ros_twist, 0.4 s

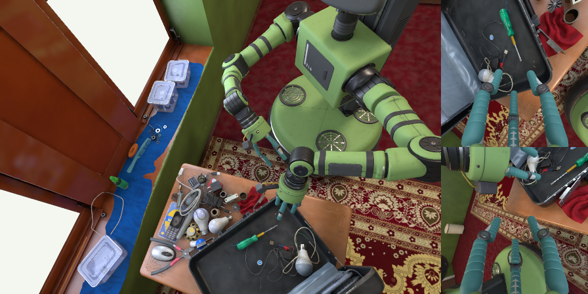R 426 219 196, -19 80 -56, 97 5 -25, 55. L 495 369 149, 35 23 -91, 9 -97 -21, 50. Camera 624 505 1042, -5 -44 -89, -88 44 -17

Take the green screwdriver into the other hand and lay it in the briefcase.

finished: true
